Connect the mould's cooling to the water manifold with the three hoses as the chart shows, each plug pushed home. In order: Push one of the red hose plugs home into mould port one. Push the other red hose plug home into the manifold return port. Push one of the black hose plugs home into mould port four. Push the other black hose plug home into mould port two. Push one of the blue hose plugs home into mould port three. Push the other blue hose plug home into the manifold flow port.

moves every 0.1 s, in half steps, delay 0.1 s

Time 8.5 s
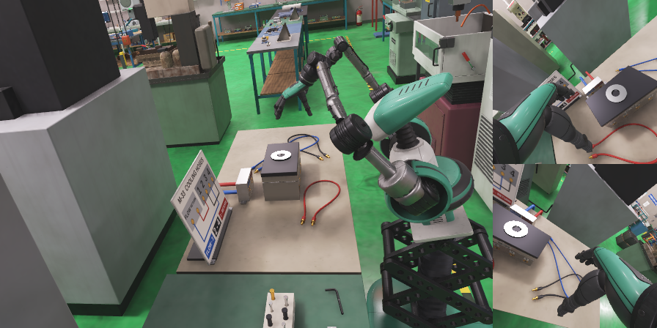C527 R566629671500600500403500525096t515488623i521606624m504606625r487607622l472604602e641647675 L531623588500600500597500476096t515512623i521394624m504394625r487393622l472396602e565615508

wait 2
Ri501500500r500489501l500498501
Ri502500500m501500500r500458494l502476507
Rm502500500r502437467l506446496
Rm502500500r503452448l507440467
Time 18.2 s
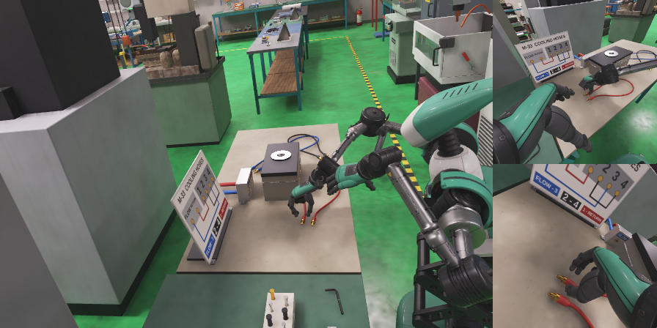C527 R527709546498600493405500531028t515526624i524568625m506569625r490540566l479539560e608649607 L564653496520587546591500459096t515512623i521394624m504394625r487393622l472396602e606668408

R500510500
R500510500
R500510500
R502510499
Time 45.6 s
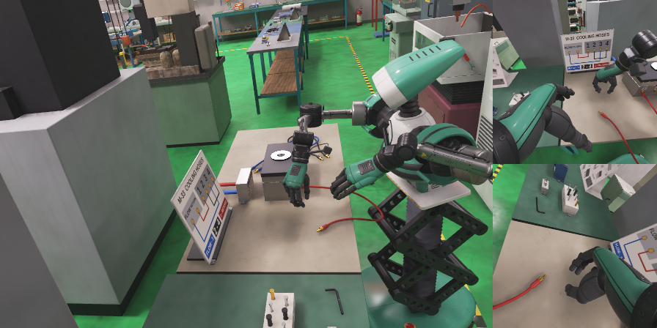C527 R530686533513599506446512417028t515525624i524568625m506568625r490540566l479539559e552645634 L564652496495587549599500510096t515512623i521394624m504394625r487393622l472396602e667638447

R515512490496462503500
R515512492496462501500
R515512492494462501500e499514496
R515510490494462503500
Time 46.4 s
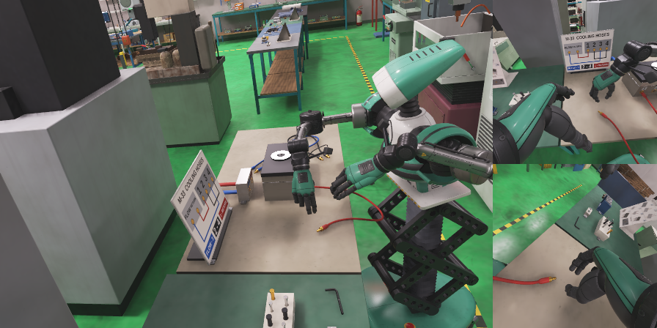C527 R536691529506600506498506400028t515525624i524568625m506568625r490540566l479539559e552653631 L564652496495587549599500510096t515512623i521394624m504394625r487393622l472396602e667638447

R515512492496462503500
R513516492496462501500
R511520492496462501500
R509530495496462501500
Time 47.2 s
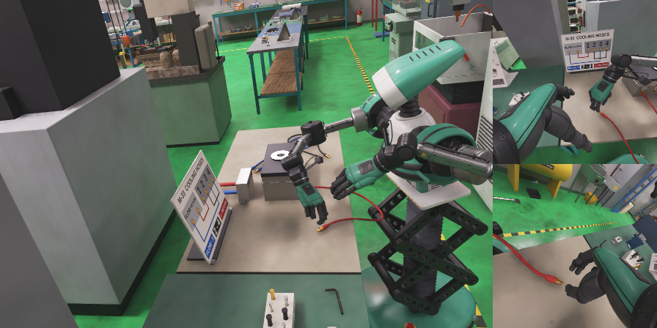C527 R539703527503600503548501412028t515525624i524568625m506568625r490540566l479539559e552662623 L564652496495587549599500511096t515512623i521394624m504394625r487393622l472396602e667638447

hold
hold
R500510502500494500500
R500518502500488498500
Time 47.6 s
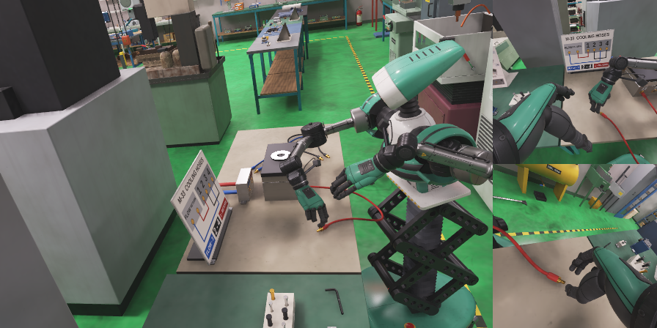C527 R539705527503600502552500414028t515525624i524568625m506568625r490540566l479539559e552663623 L564652496494587549599500510096t515512623i521394624m504394625r487393622l472396602e667638447

R500514500
hold
hold
hold
Rr500498505l501499505
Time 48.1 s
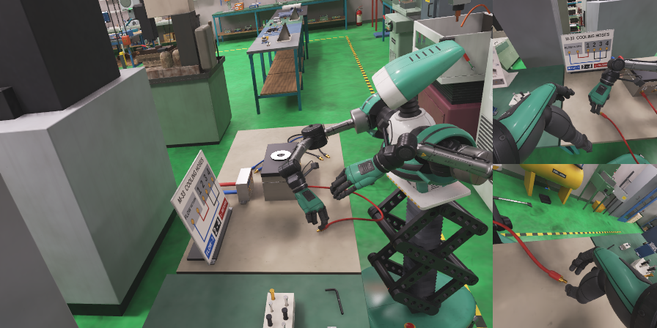C527 R539706527503600502555500416028t515525624i524568625m506568625r490540566l479539559e553664621 L564652496495587549599500510096t515512623i521394624m504394625r487393622l472396602e667638447

R500500500r499502510l500502509
Rr498503510l498501509
Rr498504511l498503509
Rr499505510l498504509
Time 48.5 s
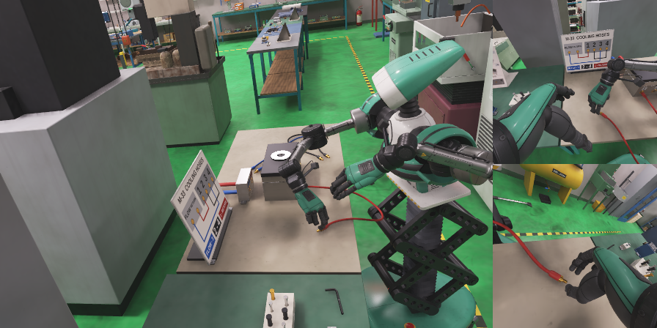C527 R539707527503600502555500416028t515525624i524568625m506568625r488542579l478540570e553664622 L564652496495587549599500510096t515512623i521394624m504394625r487393622l472396602e667638447

Rr500506510l499505509
Rr500507510l500506509
Rr500508510l500507508
Rr500510509l500508508
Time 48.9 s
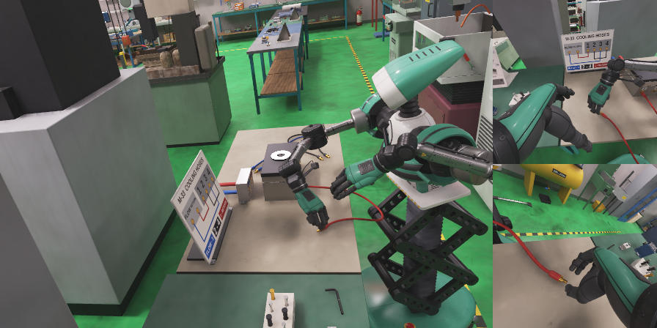C527 R539707527503600502555500416028t515525624i524568625m506568625r488551593l477547582e553664622 L564652496495587549599500510096t515512623i521394624m504394625r487393622l472396602e667638447

Rr500511509l499509507
Rr500512508l499510507
Rr499513507l499511506
R502500502r499514506l499512505
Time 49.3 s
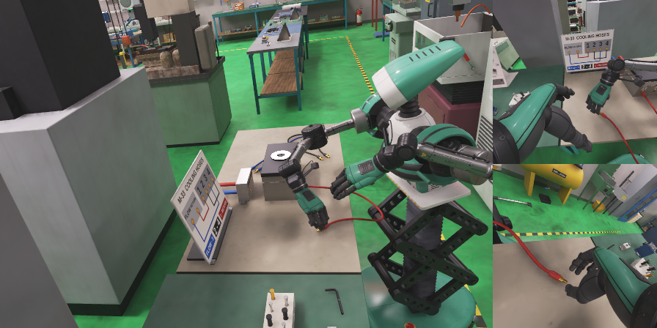C527 R539707527503600502555500416028t515525624i524568625m506568625r488566604l475560592e553664622 L564652496495587549599500510096t515512623i521394624m504394625r487393622l472396602e667638447

R516504510500498502500r499515505l498512504
R529510518r499515504l498513503
R533512519r499516502l497513502
R529510518r499516501l497514500
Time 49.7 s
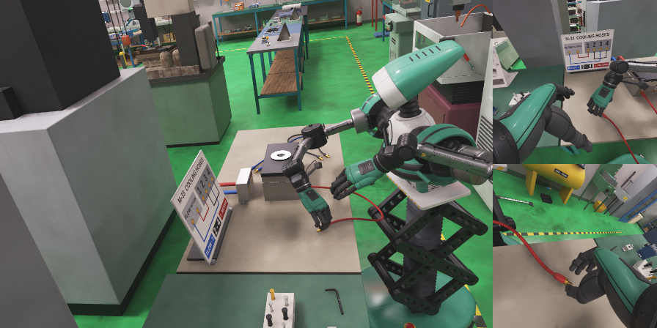C527 R544708530502600502555501417028t515525624i524568625m506568625r487586610l473577597e553665626 L564652496495587549599500510096t515512623i521394624m504394625r487393622l472396602e667638447

R518506512r499517499l497514499
Rr499515499l497514498
Rr499512499l498511498
Rr499509500l498508499
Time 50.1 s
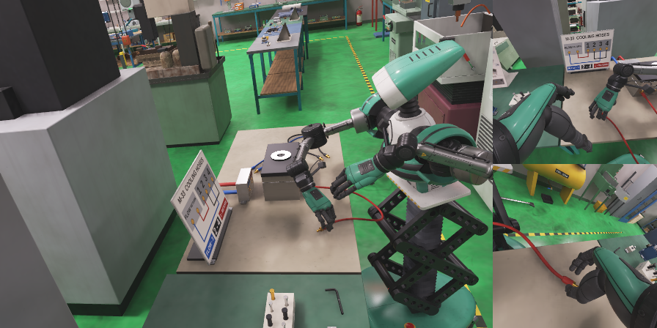C527 R546709531503600502555500417028t515525624i524568625m506568625r485606609l469595595e553666628 L564652496495587549599500510096t515512623i521394624m504394625r487393622l472396602e667638447

Rr500504500
R502502500r500504500l499503500
Rr500503500l500503500
R500504500r500503500l500503500
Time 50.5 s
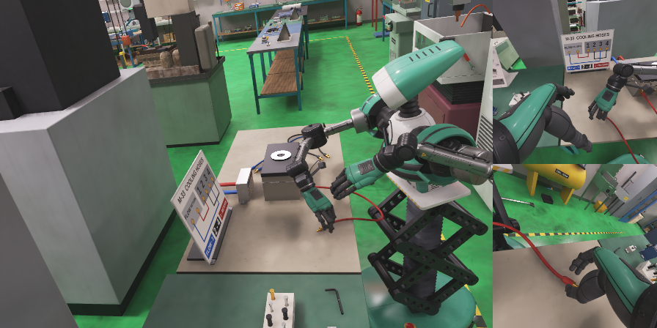C527 R546709531503600502555500417028t515525624i524568625m506568625r485613609l468600595e553666628 L564652496495587549599500510096t515512623i521394624m504394625r487393622l472396602e667638447

R500504500r500503500l500503500
R500508500r500503500l499503500
R500510500r500503500l499503499
R500510500r500503500l499503499
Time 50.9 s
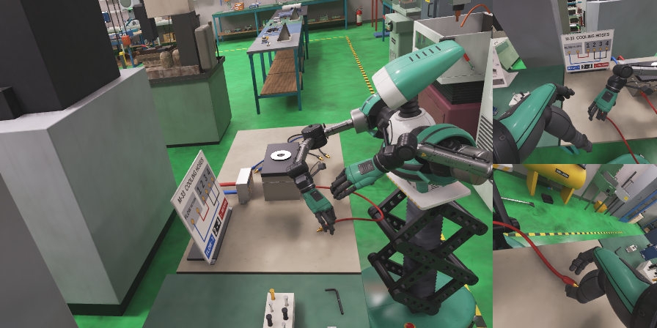C527 R546711531503600502555500417028t515525624i524568625m506568625r485616609l467604595e553667628 L564652496495587549599500510096t515512623i521394624m504394625r487393622l472396602e667638447

R502510500r500503500l499503499
R502510500r500503500
R500508500r499503500l500502500
R500508500r499503500l500502500
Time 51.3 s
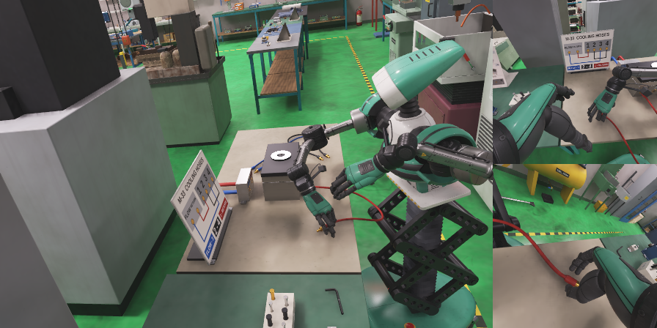C527 R546713531503600502555500417028t515525624i524568625m506568625r485621609l466608594e554668628 L564652496495587549599500510096t515512623i521394624m504394625r487393622l472396602e667638447

R500510500r500503499l500502499
R500510500r500504499l499503499
R500508500
R500498500r500503499l499502499
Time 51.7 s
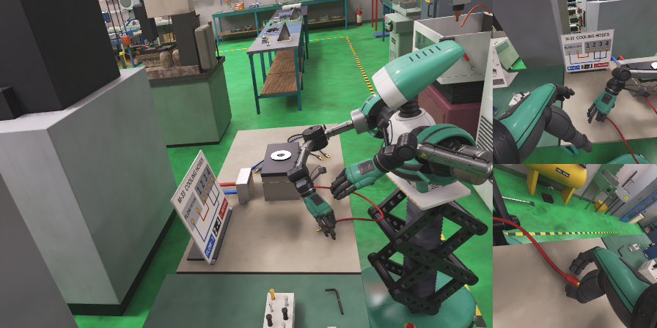C527 R546715531503600502555500417028t515525624i524568625m506568625r484626608l465611593e554669628 L564652496495587549599500510096t515512623i521394624m504394625r487393622l472396602e667638447

Rr500503499l500503499
Rr500503499
Rr500503499l500502499
R500500502r500503499l499503498
hold
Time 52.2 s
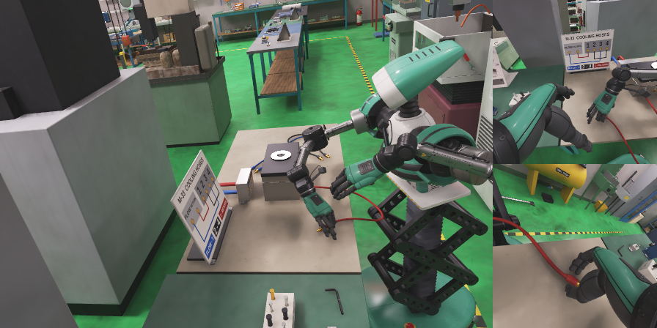C527 R546714531503600502555500417028t515525624i524568625m506568625r484630607l465615591e554669628 L564652496495587549599500510096t515512623i521394624m504394625r487393622l472396602e667638447

Rr499503499
R500498500l499502499
Rr500503499l499502499
Rr500503498l499502499
Rr500503498l499503498
Rr500503498l499503497
Rl499503497
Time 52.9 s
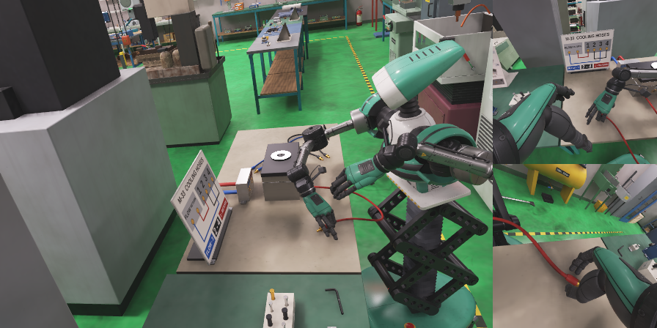C527 R546714531503600502555500417028t515525624i524568625m506568625r483638603l462622587e554669628 L564652496495587549599500510096t515512623i521394624m504394625r487393622l472396602e667638447

Rt499499500i497495500m497495501r500502499
Rt501512500i498495500r500502499
Ri499495500m498495501r500502498
Rt501513499i500495500m499495500r499503498
Rt501509499i499495500m499495501
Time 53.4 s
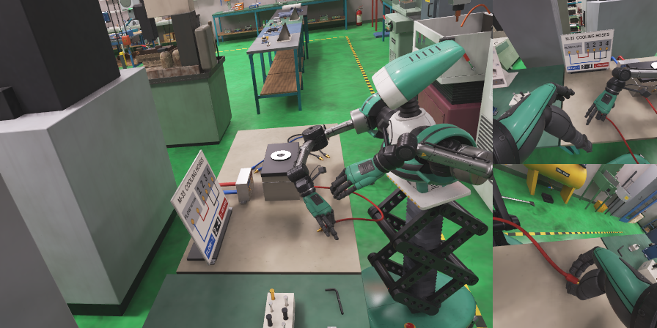C527 R546714531503600502555500417014t516534624i522563625m503563626r483640601l461623585e554669628 L564652496495587549599500510096t515512623i521394624m504394625r487393622l472396602e667638447

Rt502516496m500495500r500502498
Rt502519495i499495500m501495501r500503497
Rt502519494i500495500m502493499
Rt500516495i501495500
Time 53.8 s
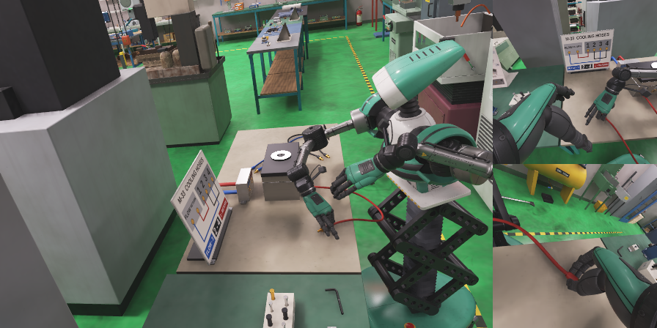C527 R546714531502600502555500417010t518538625i521565627m503561628r482644598l461623585e554668628 L564652496495587549599500510096t515512623i521394624m504394625r487393622l472396602e667638447

Rt498513496i501493499m501494498
Rt496509497i500492499
hold
hold
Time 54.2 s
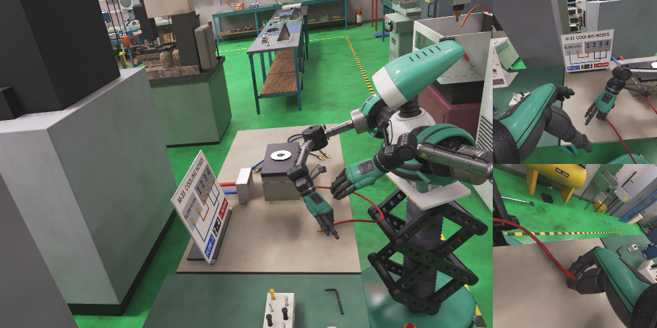C527 R546714531502600502555500417010t518538625i523564628m504561629r482645597l461623585e554668628 L564652496495587549599500510096t515512623i521394624m504394625r487393622l472396602e667638447

hold
R500500502500500500500
R500496502
R500488500t496502499
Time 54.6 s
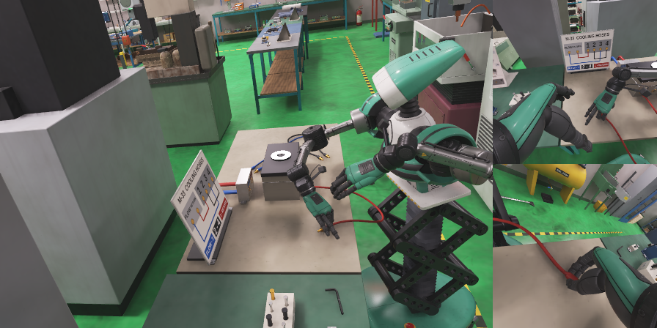C527 R546714531502600502555500417011t517537625i522563628m504562629r482645597l461623585e554669628 L564652496495587549599500510096t515512623i521394624m504394625r487393622l472396602e667638447

R500478500t496499499
R500468500t495498499
R500464500i500496499
R495462497t498506498
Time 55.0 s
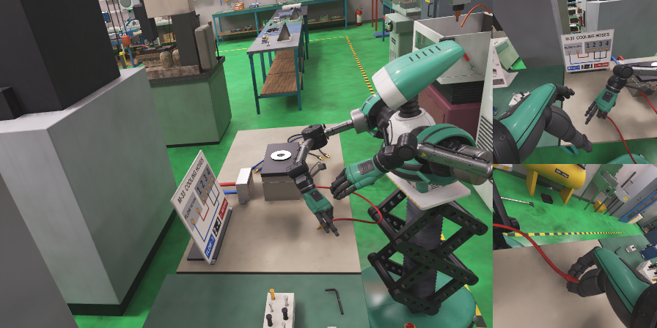C527 R546709531502600502555500417013t513531625i522559627m504559628r482645597l461623585e553666628 L564652496495587549599500510096t515512623i521394624m504394625r487393622l472396602e667638447

R491466495t500513497i500496499
R493478495
hold
R500498500t502513497i500495499
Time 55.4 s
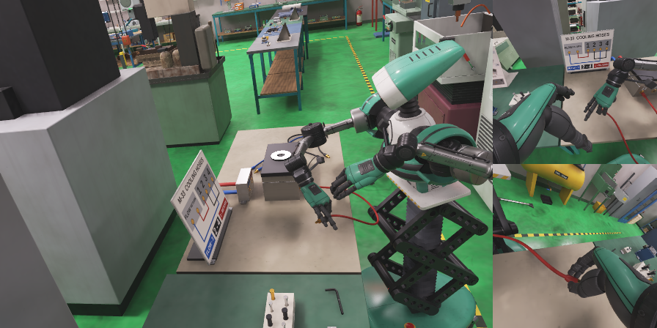C527 R545703530502600502555500417010t512534625i523559627m504560628r482645597l461623585e553664627 L564652496495587549599500510096t515512623i521394624m504394625r487393622l472396602e667638447

Rt503515496
Rt504516496i500494498m500494498
Rt504516496i499493498
Rt504518495i498505501m500497498
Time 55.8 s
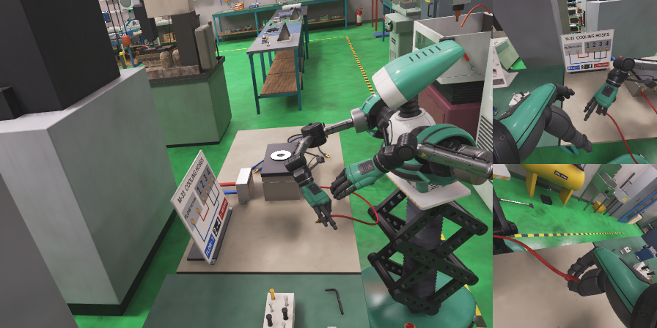C527 R545703530502600502555500417010t514536625i524560628m504561629r482645597l461623585e553664627 L564652496495587549599500510096t515512623i521394624m504394625r487393622l472396602e667638447

Rt504520494i497496498m500489495
Rt504520494m500489496
Rt502518494
Rt500516495i499490498m501491497
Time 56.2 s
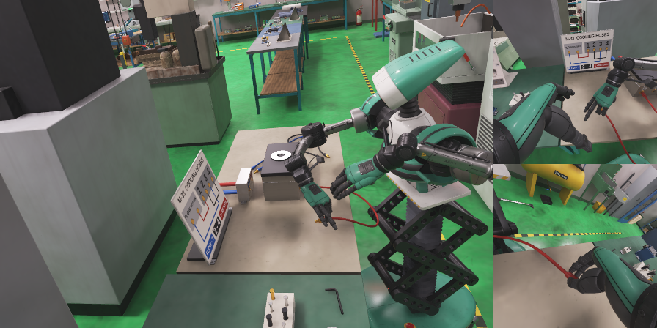C527 R545703530502600502555500417008t517540625i521565628m503561629r482645597l461623585e553664627 L564652496495587549599500510096t515512623i521394624m504394625r487393622l472396602e667638447

Rt498511496
Rt497507498
hold
hold
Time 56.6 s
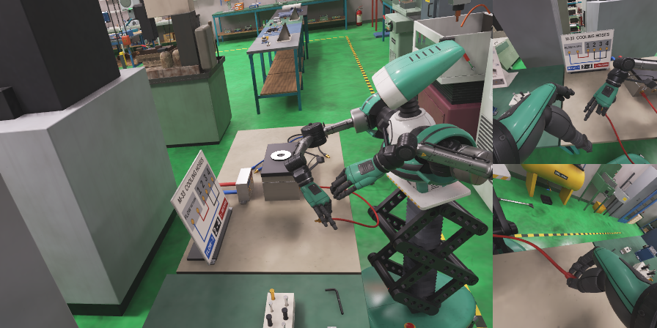C527 R545703530502600502555500417000t516543625i521559627m504557627r482645597l461623585e553664627 L564652496495587549599500510096t515512623i521394624m504394625r487393622l472396602e667638447

Rt500500499
hold
Rt500501499
Rt501504498
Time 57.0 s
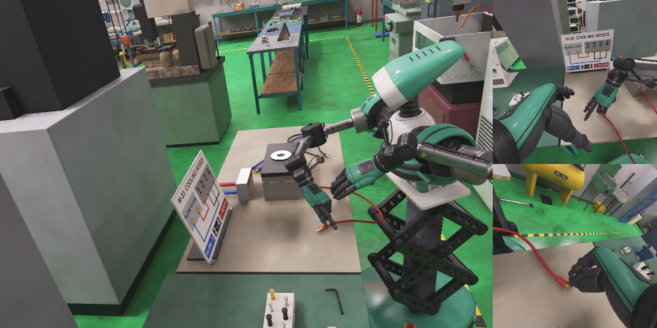C527 R545703530502600502555500417000t515544624i521556627m504553626r482645597l461623585e553664627 L564652496495587549599500510096t515512623i521394624m504394625r487393622l472396602e667638447

hold
Rt501504498
Rt501505498
Rt501505498
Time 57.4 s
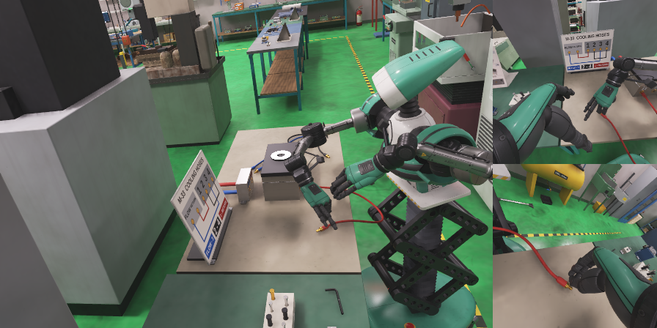C527 R545703530502600502555500417000t515546623i521556627m504553626r482645597l461623585e553664627 L564652496495587549599500510096t515512623i521394624m504394625r487393622l472396602e667638447

Rt501505498
hold
Rt501505498
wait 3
Rt500494501i501498499m501501499r500491508l502493507
Rt500491501i502505500m501507500r503440523l510450519
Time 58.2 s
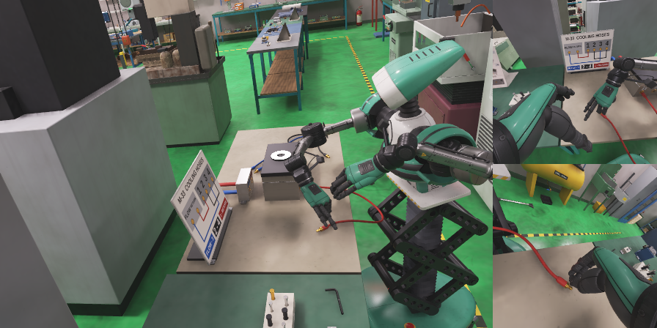C527 R545703530502600502555500417000t516545623i521556626m505554626r482643600l462622587e553664627 L564652496495587549599500510096t515512623i521394624m504394625r487393622l472396602e667638447

Rt500487501i502510499m501512500r506404497l516421495
Rt500484501i502515499m501516500r507416456l514432464
Rt500479501i501516499m501517499l507469461
Rt500478501i501518500m501517500r502492475
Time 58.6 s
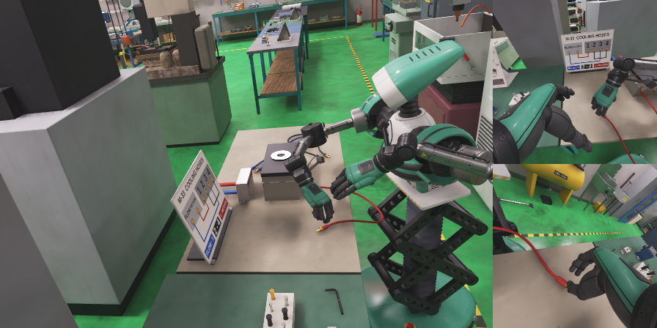C527 R545703530502600502555500417030t515526624i523571625m506571625r490541574l479539567e553664627 L564652496495587549599500510096t515512623i521394624m504394625r487393622l472396602e667638447

Rt500478500i500517500m500515500r500499493l500499494
Rt500480500i500518500m500517501r500501497l500500498
Rt500483500i500517500m500519500r500500497l500500498
Rt500486500i500513500m500519500
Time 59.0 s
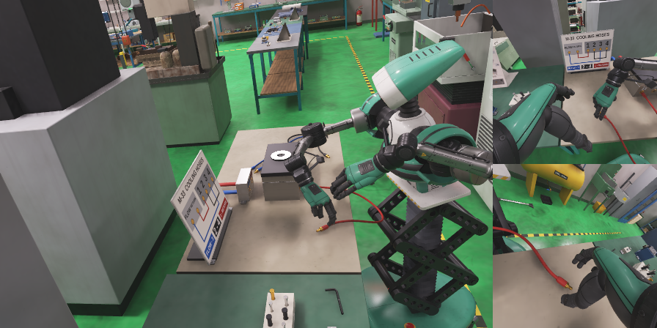C527 R545703530502600502555500417081t515499625i524596626m506594626r490540567l479538561e553664627 L564652496495587549599500510096t515512623i521394624m504394625r487393622l472396602e667638447

Rt500491499i500507499
Rt500493499i500505499l500501499
Rt500498500i500501500
R498502498500504500500t500510501i500497500m500494500
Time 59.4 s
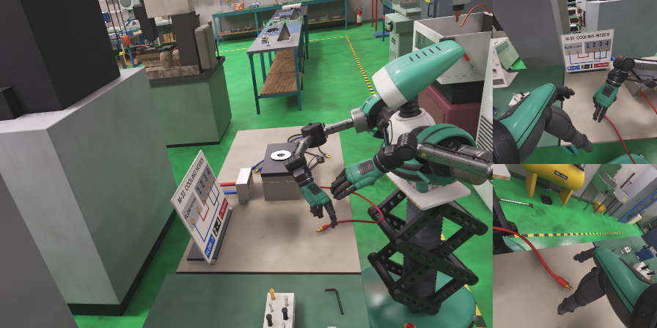C527 R545703530502600502555500417096t515489623i524603625m506606626r491540566l479539560e553664627 L564652496495587549599500510096t515512623i521394624m504394625r487393622l472396602e667638447

R493508497500508500500t500512501i500489500m500489500
R491514495500510500500t500512500i500489500m500489500
R489516494500510500500t500510500i500490500m500489500
R489514492500510498500t499511500i500489500m500489500
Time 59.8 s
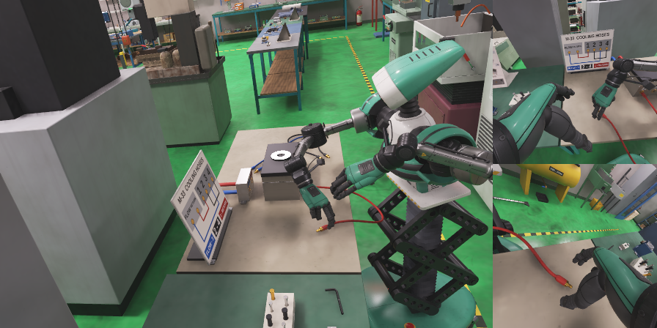C527 R543706529503600502550500413072t515504625i524590626m506593626r491540566l479539560e553665627 L564652496495587549599500510096t515512623i521394624m504394625r487393622l472396602e667638447

R491510493500510500500t500514500i500489500m500488500
R493506497500506500500t500512500i500490500m500488500
Rt500510500i500489500m500488500
Rt500509500i500489500m500488500
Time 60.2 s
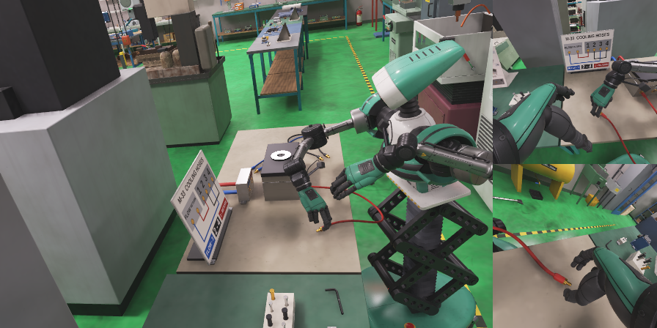C527 R542707528504600502546500411042t515519625i524576626m506577626r491540566l479539560e553666626 L564652496495587549599500510096t515512623i521394624m504394625r487393622l472396602e667638447

Rt500503499i500497499m500497499l500500499
Rt500499500i500498500m500498500l500500499
Rt500499500i500499500m500499500
R502502502t500508499i500494499m500494499r500501499
R507504503500500502500t500503500i500498500m500497500r500501500l500500501
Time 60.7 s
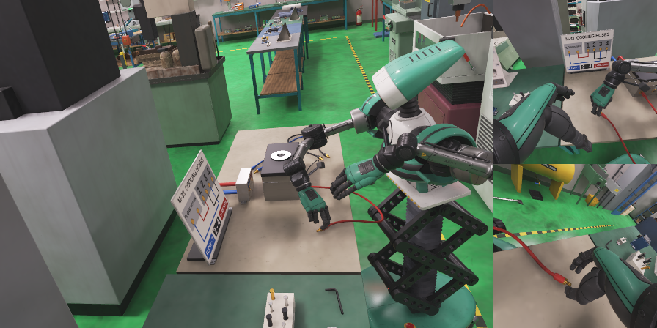C527 R542707528504600501546500411033t515522624i524569626m506571626r491540566l479539559e553666626 L564652496495587549599500510096t515512623i521394624m504394625r487393622l472396602e667638447

R509504505t500502500i500498500m500498500
R511504505498500502500t500498500i500501500m500501500
R511504505498500502500t500499500i500501500e500496512
R511506506
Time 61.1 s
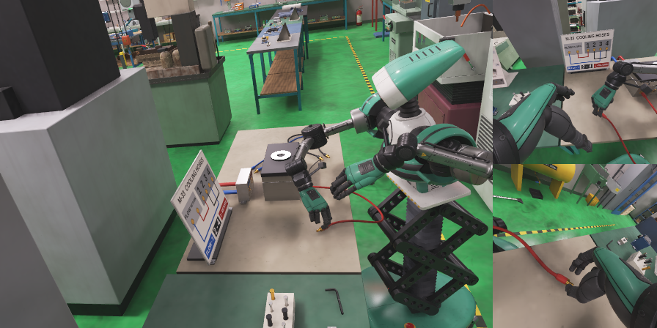C527 R543708529502600501546500411027t515526624i524567625m506568625r491541566l479539560e553666628 L564652496495587549599500510096t515512623i521394624m504394625r487393622l472396602e667638447

R509504507498500502500
R511506505498498502500
R511504505
R507506503500500502500
